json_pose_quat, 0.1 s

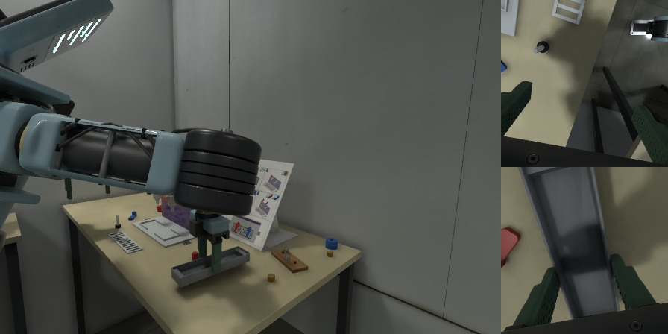R 404 -356 49, 1 1 -100, -33 -94 -1, 55. L 405 195 146, -1 0 -100, -99 17 1, 110. Base. Camera -74 -770 376, 84 52 -14, 53 -85 1
{"right": {"position": [0.404, -0.356, 0.049], "rotation": [0.004, -0.986, 0.168, -0.002], "gripper": 0.055}, "left": {"position": [0.405, 0.195, 0.146], "rotation": [0.002, 0.644, -0.765, -0.004], "gripper": 0.110}, "base": [0.000, 0.000, 0.000]}

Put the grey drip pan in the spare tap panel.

{"right": {"position": [0.402, -0.319, 0.066], "rotation": [0.005, -0.996, 0.085, -0.002], "gripper": 0.050}}
